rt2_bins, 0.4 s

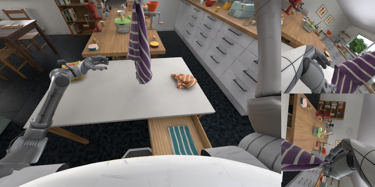R 653 -42 1353, 48 -71 -52, 85 52 9, 0, tips 19 50 132, 25 63 136, 7 61 134, -11 58 131. L 623 163 1076, 1 -99 -14, -100 -1 0, 54, tips 13 -16 134, 25 -86 136, 6 -86 135, -11 -87 131. Base. Camera 129 -5 1415, 60 -5 -80, -9 -100 0

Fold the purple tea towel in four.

0 129 126 128 88 131 126 255 128 128 128 128 128 128 128 128 128 128 128 128 128 128 128 128 128 128 121 128 128 128 128 128 128 128 128 128 128 128 128 128 128 128
